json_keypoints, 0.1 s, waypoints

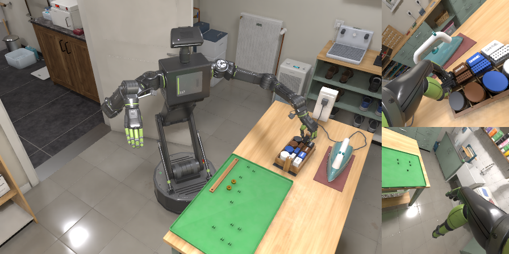R 520 -397 350, 0 0 -100, 99 -16 0, 96, tips 15 -12 123, 21 106 124, 4 106 125, -13 107 122, -28 104 102. L 583 531 102, -1 1 -100, -88 -48 0, 16, tips 14 -30 124, 24 -61 125, 6 -61 125, -10 -43 56, -22 -42 51. Base. Camera 1554 -542 1256, -72 27 -64, 35 94 0
{"right": {"points": [520.2, -396.3, 470.2, 463.2, -387.1, 350.1, 577.6, -406.1, 350.3], "thumb": [15.0, -12.0, 123.1], "index": [21.1, 105.6, 124.2], "middle": [4.0, 106.3, 125.3], "ring": [-12.5, 106.7, 121.6], "little": [-28.1, 104.4, 102.2]}, "left": {"points": [583.8, 529.2, 222.2, 567.5, 522.3, 102.1, 598.8, 539.5, 102.2], "thumb": [14.4, -30.4, 123.8], "index": [24.0, -61.2, 125.4], "middle": [6.2, -61.1, 125.5], "ring": [-10.3, -43.1, 56.0], "little": [-22.0, -41.5, 51.0]}, "base": [0.0, 0.0, 0.000]}

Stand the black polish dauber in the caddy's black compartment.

{"right": {"points": [520.3, -396.9, 470.0, 463.2, -387.4, 350.0, 577.6, -406.5, 350.1], "thumb": [14.9, -12.0, 123.1]}, "left": {"points": [583.5, 529.7, 207.0, 573.8, 525.2, 87.0, 592.9, 535.8, 87.0], "thumb": [14.4, -32.4, 123.8], "index": [24.0, -60.2, 125.4], "middle": [6.2, -59.1, 125.5], "ring": [-9.7, -42.0, 56.3], "little": [-21.3, -40.7, 51.6]}, "base": [0.2, -0.2, 0.000]}
